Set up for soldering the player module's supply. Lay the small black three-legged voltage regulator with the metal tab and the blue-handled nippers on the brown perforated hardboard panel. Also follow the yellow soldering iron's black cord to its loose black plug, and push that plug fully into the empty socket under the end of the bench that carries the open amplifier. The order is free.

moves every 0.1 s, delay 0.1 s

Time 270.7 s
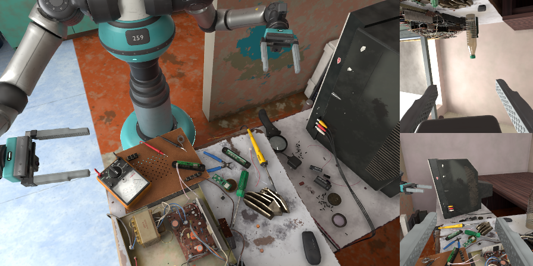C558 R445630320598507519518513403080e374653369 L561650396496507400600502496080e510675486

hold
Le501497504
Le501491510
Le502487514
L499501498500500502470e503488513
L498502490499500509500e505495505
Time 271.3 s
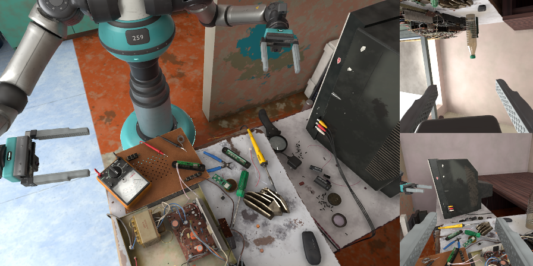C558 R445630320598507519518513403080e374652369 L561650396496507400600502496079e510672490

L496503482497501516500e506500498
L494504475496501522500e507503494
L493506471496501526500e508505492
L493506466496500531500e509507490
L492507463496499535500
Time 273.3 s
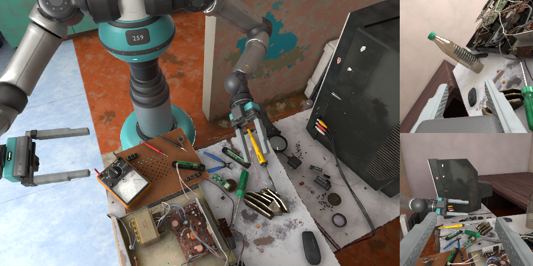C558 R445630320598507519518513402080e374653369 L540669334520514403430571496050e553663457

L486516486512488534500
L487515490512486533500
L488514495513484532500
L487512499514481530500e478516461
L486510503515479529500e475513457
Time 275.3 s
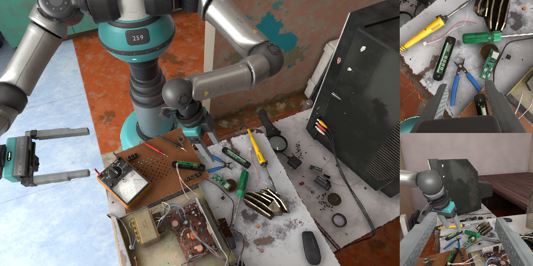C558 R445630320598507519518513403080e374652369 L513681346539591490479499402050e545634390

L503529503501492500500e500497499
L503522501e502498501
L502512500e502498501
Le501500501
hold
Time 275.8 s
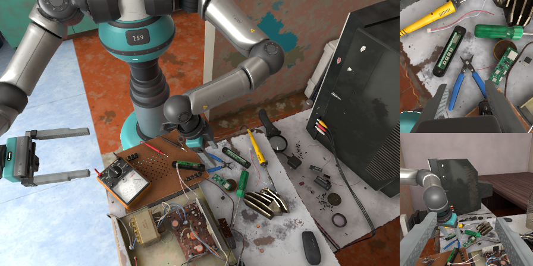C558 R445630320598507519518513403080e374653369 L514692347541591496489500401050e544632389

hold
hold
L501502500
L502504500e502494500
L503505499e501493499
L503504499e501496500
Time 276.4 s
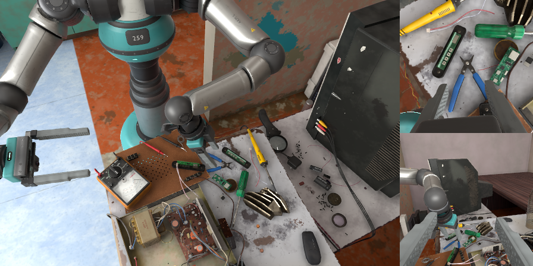C558 R445630320598507519518513403080e374653369 L515693347540591495489500401050e544631389

L503505499e501499501
L503505499
L502505499500499500500
L502504500
L502504499
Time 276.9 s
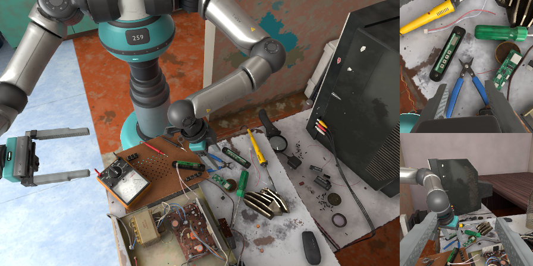C558 R445630319598507519518513403080e374652369 L516695347541591496490500401050e545631389

L503504499
L503505499
L503505500
L502505500
L502504499
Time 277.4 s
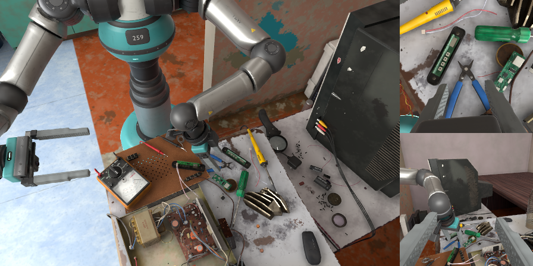C558 R445630320598507519518513403080e374652369 L518698346541591496490500401050e545632390

L503504499
L503505499
L503505500
L503504500
L503504500
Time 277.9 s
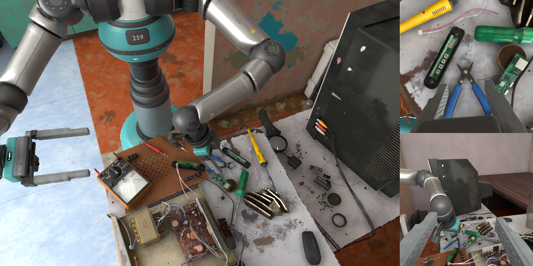C558 R445630319598507519518513403080e374652369 L519700346541591496490500401050e545633390

L502504500
L502504500
L502503500
L500500500
hold
hold
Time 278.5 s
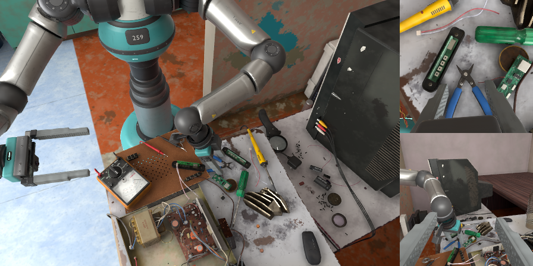C558 R445630319598507519518513403080e374652369 L520701346541591496490500401050e546633391

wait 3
L500500500500500500460
L500500500500500500460
L500500500500500500460
L500500500500500500490
L500500500500500500490
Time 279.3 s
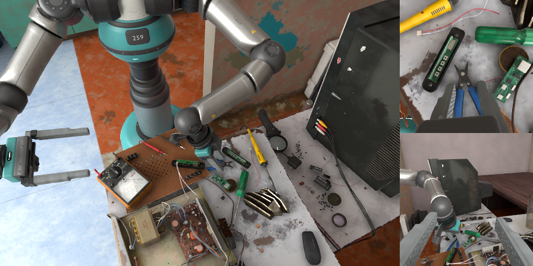C558 R445630320598507519518513403080e374652369 L520701346541591496490500401028e546633391

L500500500500500500490
L500500500500500500490
L500500500500500500490
hold
hold
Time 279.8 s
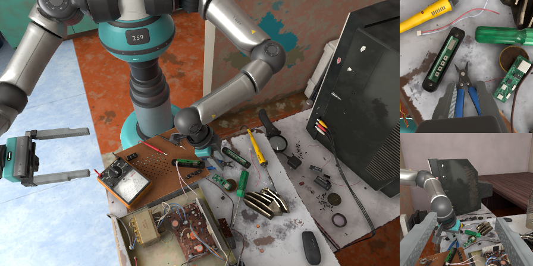C558 R445630320598507519518513403080e374652369 L520701346541591496490500400027e546633391

hold
hold
hold
L501498500500500498500
L502496499499500494500
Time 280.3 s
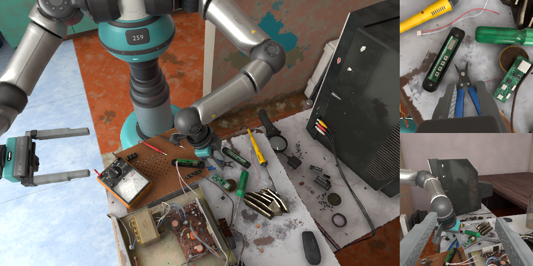C558 R445630320598507519518513403080e374652369 L520701346541591496490500400027e546633391

L503495499499500491500
L505494499499500490500
L509494499499500490500
L512494499499500491500
L515495499499500493500
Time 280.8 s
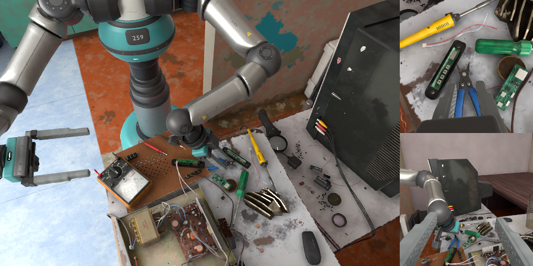C558 R445630320598507519518513403080e374652369 L523699345555583495490500401027e542633388

L516496499
L513493499500500500500
L508487499500500503500
L502478499501501506500
L496474498502503508500
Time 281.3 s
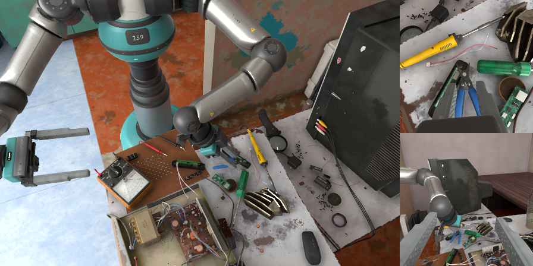C558 R445630319598507519518513403080e374652369 L529694345556582494490500401026e545631390

L482477495502509508500e503485500
L468484491502516507500e495488493
L456491489502522504500e486495486
L451497488501525503500e481498483
L448499488501526503500e478499482
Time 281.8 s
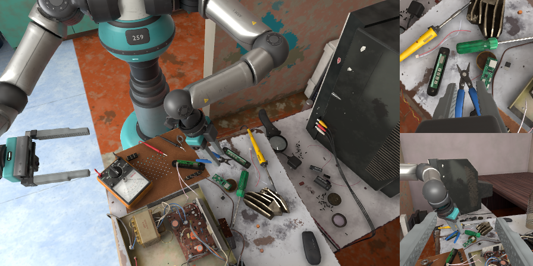C558 R445630320598507519518513403080e374652369 L514685341544589484464501407026e545625388

L449499488501526503500e477500483
L449499488501526503500e477498484
L449501489501525502500
L453506490502523502500
L459512491502520502500
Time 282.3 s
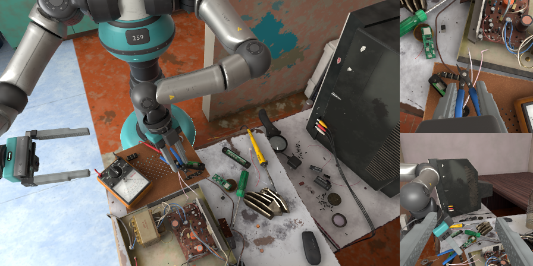C558 R445630320598507519518513403080e374652369 L486685335529590468425501434026e533624379

L473520494501513502500
L485526497500507501500
L494526499
L498519500
L500510500
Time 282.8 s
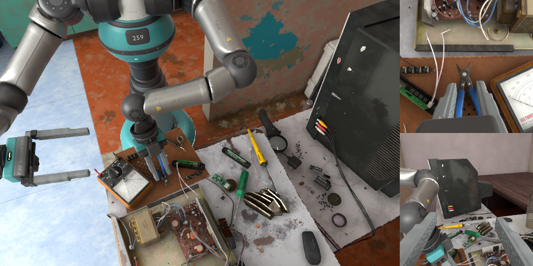C558 R445630319598507519518513403080e374652369 L476696333522591465415500448026e525631376

L500503500
hold
hold
hold
L501501501500501501500e502496500
L501503501e503498501
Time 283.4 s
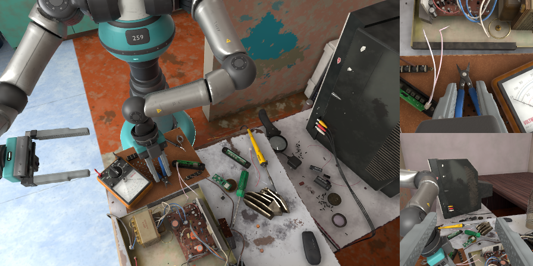C558 R445630319598507519518513403080e374652369 L476698333521591465415500448026e525632377

L501503501
L500503501
L500503501
L501503501
L501502501
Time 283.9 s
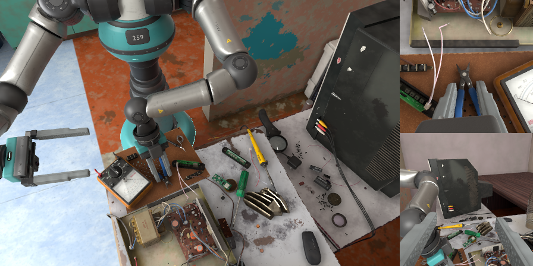C558 R445630320598507519518513403080e374652369 L476700333520591465414499448026e526632377

L500502501
L500503501
L500503500
L500500500
hold
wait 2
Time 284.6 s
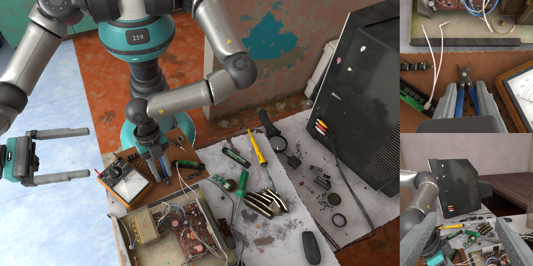C558 R445630320598507519518513403080e374652369 L476700333520591465414499448026e526633377

hold
hold
L500500500500500500515
hold
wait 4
L500489500
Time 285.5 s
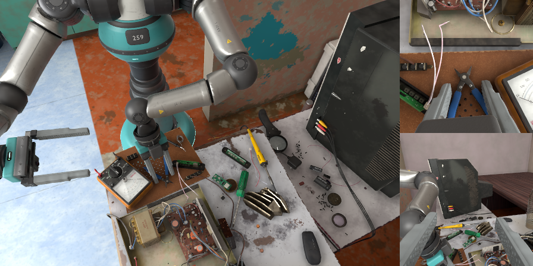C558 R445630320598507519518513403080e374652369 L476700333520591465414499448041e526633377

L501478500500500500474
L506470498500499500500
L514469496500497499500
L529477493499495498500
L543488489498493498500
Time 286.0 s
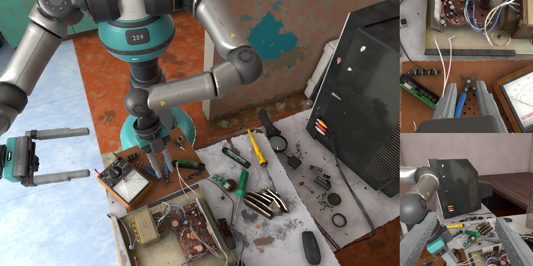C558 R445630319598507519518513403080e374652369 L479689333521591465415499447022e529627377

L553496487498491498500e527493516
L554499486498491498500e526493517
L550501487498491498500
L545505488498492498500
L535512489498494499500
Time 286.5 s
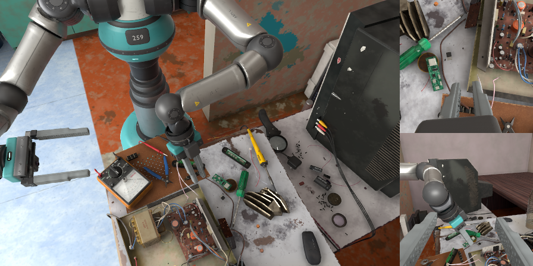C558 R445630320598507519518513403080e374652369 L505686326530589466424500435015e541624385

L524519492499497499500
L513520494
L506517496500499500500
L502511498
hold
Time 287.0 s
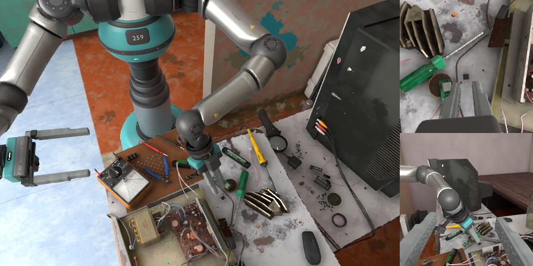C558 R445630320598507519518513403080e374652369 L517694322533588467428500430015e544628388

hold
hold
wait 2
L500502499
L500504499
L500505498500499500500
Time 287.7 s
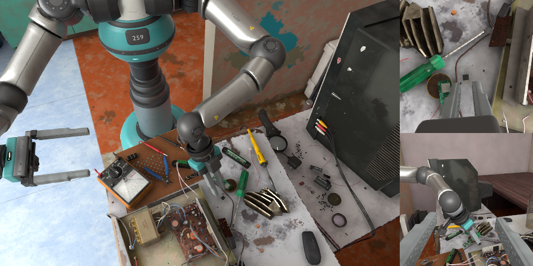C558 R445630320598507519518513403080e374652369 L517695322533588467429500430015e544629388

L500505498
L499505498500499500500
L499505498500499500500
L500505498
L501505498
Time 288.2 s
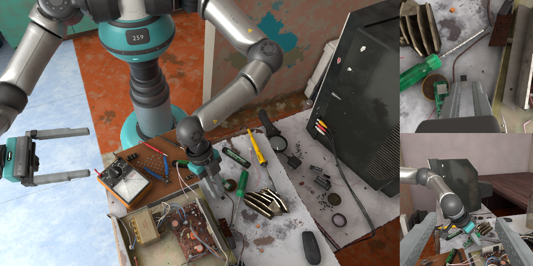C558 R445630320598507519518513403080e374652369 L517698321533588467430500429015e543630387

L502505498
L502504498
L502504498e499499499
L502503498e499499499
L501503498e499499499
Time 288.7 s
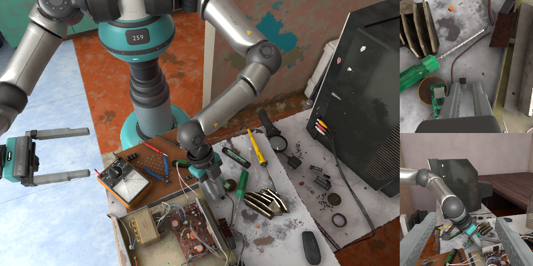C558 R445630320598507519518513403080e374652369 L518701320534588467430500429015e542631387

L501504499
L500500500
hold
hold
hold
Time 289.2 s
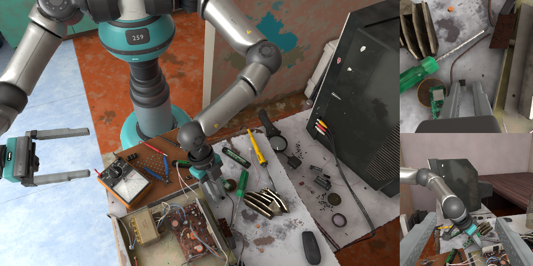C558 R445630319598507519518513403080e374652369 L518701319533588467430500429015e542631387

hold
hold
L501500502
L503500502
L506500499
L506500496
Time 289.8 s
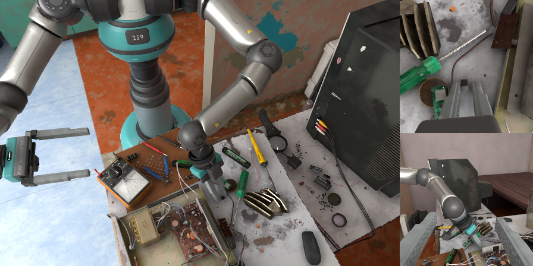C558 R445630320598507519518513403080e374652369 L519701320534588467430500429015e542631387

L505500495
L504500496500500500485
hold
hold
hold
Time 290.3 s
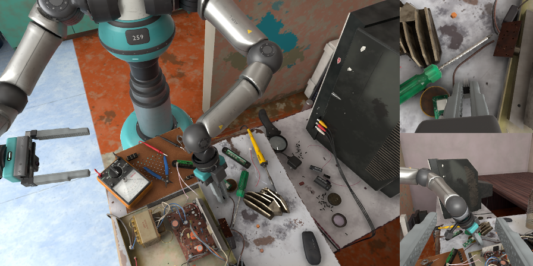C558 R445630320598507519518513403080e374652369 L521701318534588467430500429009e542631387

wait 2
L499492501
L498483502
L496474503
L492469505500501500500
L480471511500503500500
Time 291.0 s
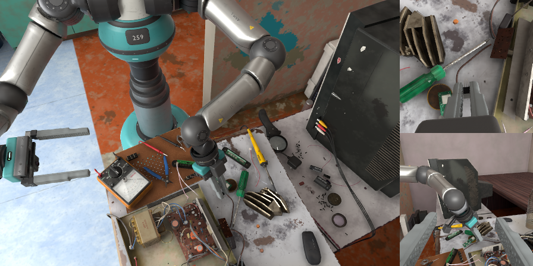C558 R445630319598507519518513403080e374652369 L520693319533588467430500429009e544628388

L468477517500506499500
L457487523500510499500
L449495526500512500500e488498490
L446500528500512500500e484499487
L446501527501512500500
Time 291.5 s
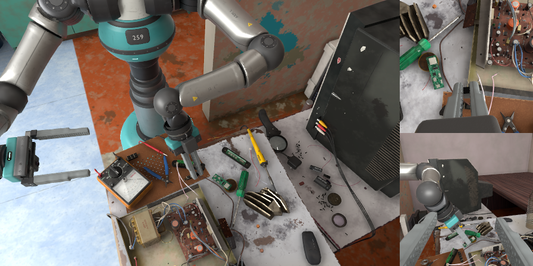C558 R445630320598507519518513403080e374652369 L498684330528588461419500441009e541624385

L446501527501512500500
L447502527500512500500
L452506524500511501500
L460512520500509501500e472507488
L473521514500506500500e480512493
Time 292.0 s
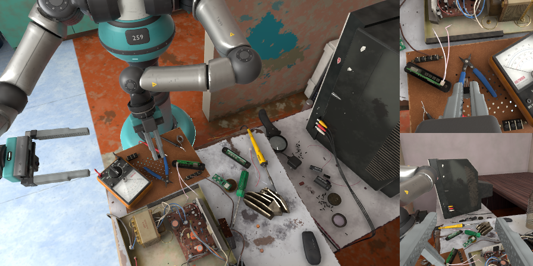C558 R445630320598507519518513403080e374652369 L471687344519588457409500459009e527627377

L486527507500504500500e488515498
L495526503
L498520501
L499511500
hold
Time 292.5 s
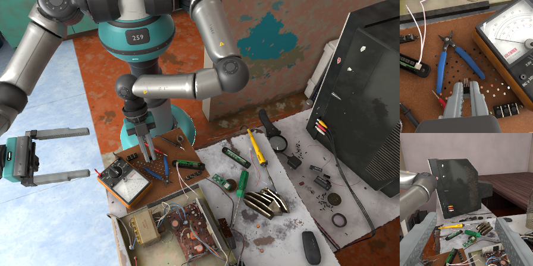C558 R445630320598507519518513403080e374652369 L465699347518588456407500463009e521634375

L501500500
hold
hold
L500501500
L500503500
L500503500
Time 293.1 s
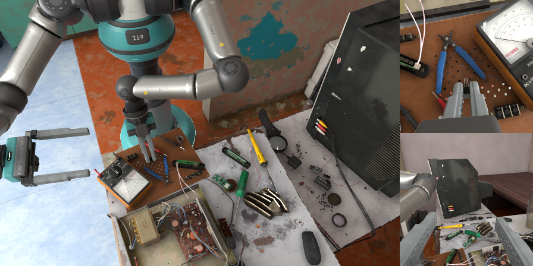C558 R445630320598507519518513403080e374652369 L465699347518588456407500463009e521634376

L500503500
L500503500
L500503500
L500503500
L500504500
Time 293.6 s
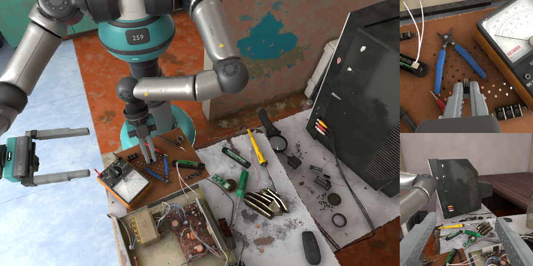C558 R445630320598507519518513403080e374652369 L465701347518588456407500463009e521635376

L500500500
hold
hold
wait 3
L500500500500500500510
L500500500500500500506
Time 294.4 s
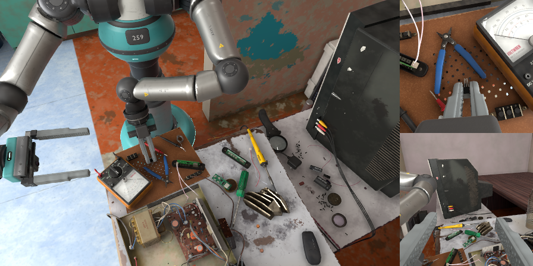C558 R445630320598507519518513403080e374652369 L465701347518588456407500463009e521635376

hold
hold
hold
hold
L500488500
L503476500500500500540
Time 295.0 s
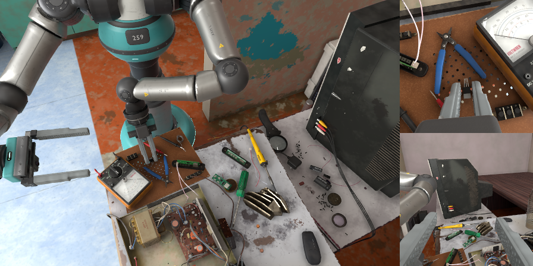C558 R445630320598507519518513403080e374652369 L465701347518588456407500463015e521635376

L512469500501499501540
L523470501502498501539
L539480503504497501500
L552490504505496502500e549487527
L559496505505495503500e553488536
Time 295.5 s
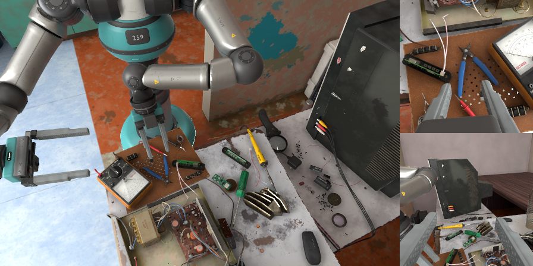C558 R445630319598507519518513403080e374652369 L475687347517589459408500461046e531628379

L561497505505495503500e551491543
L561498505505495503500e544492546
L562499505506495503500e537492547
L561499505506495503500e531494547
L561499505505494503500e525495546
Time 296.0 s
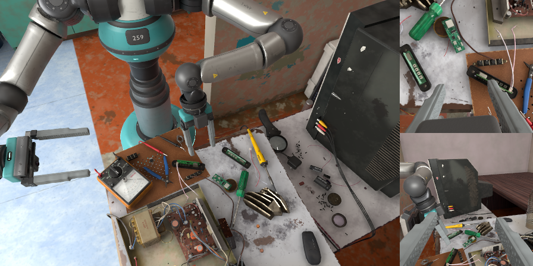C558 R445630320598507519518513403080e374652369 L508685350515594469412498453058e557623402

L562500505506494503500e519494541
L561501504506494503500
L561502504506494503500
L561501505506495503500
L561502505506495504500
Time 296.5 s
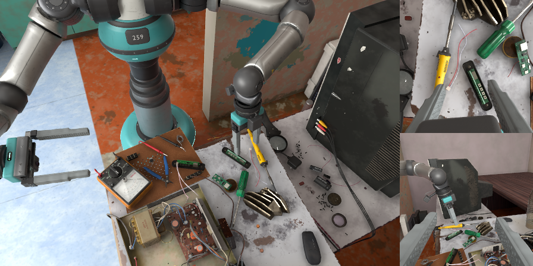C558 R445630319598507519518513403080e374652369 L541685352512597480417498444058e567620422

L560503504506494504500
L557506504506494503500
L550511504505495502500
L538519503503497501500
L524526501502498501500
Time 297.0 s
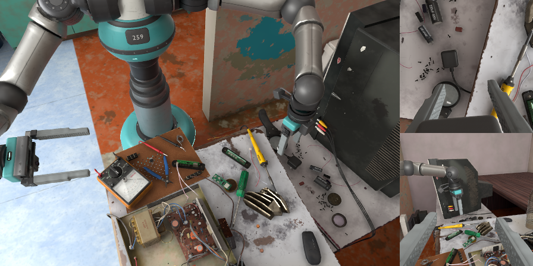C558 R445630320598507519518513403080e374652369 L572688355506599492424499435058e568621426

L512527500e498504491
L504522499e498503494
L501511500
hold
L500501500
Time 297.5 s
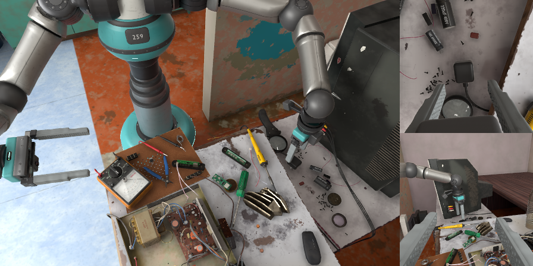C558 R445630320598507519518513402080e374652369 L579699355505600494425500434058e567624423

hold
L500501500
L503506498501499500500
L505512496502499501500
L506516495
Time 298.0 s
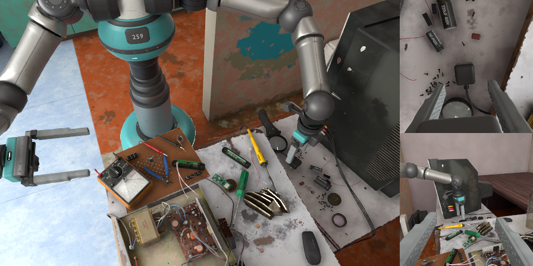C558 R445630320598507519518513403080e374652369 L580701354505600495425500434058e567624423

L506518495501499501500
L504519497
L502517498
L501514499500500500500
L500510499
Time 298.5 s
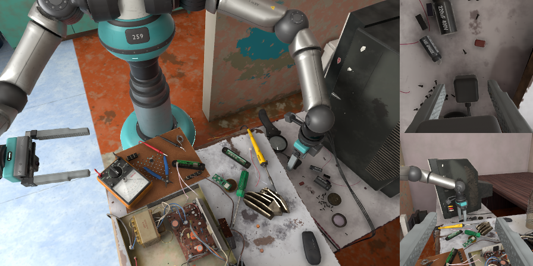C558 R445630320598507519518513403080e374652369 L582711353504600496426500433058e564629417

L500506500
L500502500
hold
hold
L500501501501500501485
L500502501501500501460
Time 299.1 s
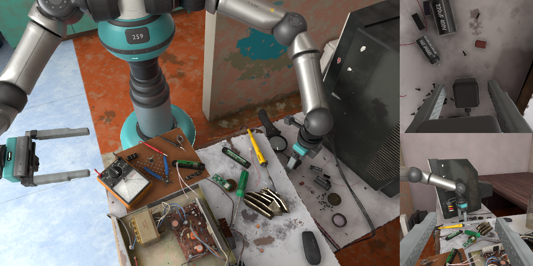C558 R445630319598507519518513403080e374652369 L582713353504600496426500433058e563630416

L500501501501500501460
L500500500500500500460
L500500500500500500462
hold
hold
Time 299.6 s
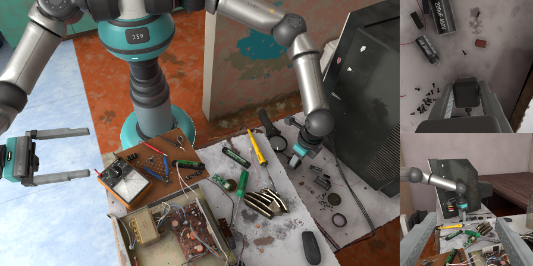C558 R445630320598507519518513403080e374652369 L582713353503600497426500433033e563630415

hold
hold
L499492501499501500500
L498483502499502499500
L496473503498503499500
L493468504498503498500
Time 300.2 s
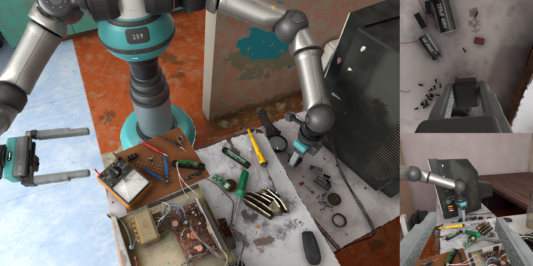C558 R445630320598507519518513403080e374652369 L582709354504600496425500434033e564629417

L489465510497505497500
L483466518495507497500
L477476528493508496500
L472487535493509496500
L470498539494508497500
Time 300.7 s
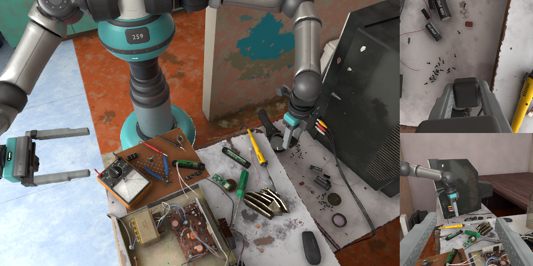C558 R445630320598507519518513403080e374652369 L573693363510598486418500443033e569622435

L472504541495507498500
L473510543498505500500e495496541
L475513543499504501500e493497536
Re500501499 L476515542500503501500e492497535
L475515541501503502500
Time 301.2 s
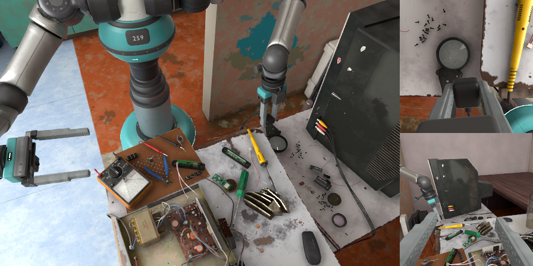C558 R445630319598507519518513403080e374653369 L559697385511597479412500452033e568619458

L468515534503503505500
L460516527506504507500
L454514514508505509500
L451513503509505510500
L452516494505504507500
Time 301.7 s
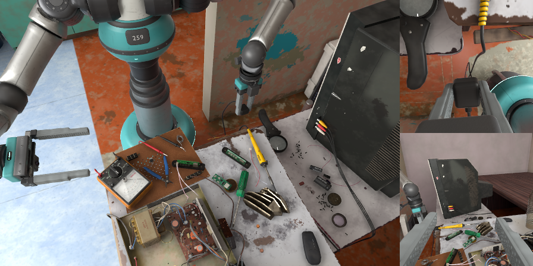C558 R445630320598507519518513403080e374652369 L539706399499599487409494458033e567618464

L456520490501503502500
L461524486495502496500e503521448
L466526482491501492500e497527445
L471524481489500491500
L475521483490499492500
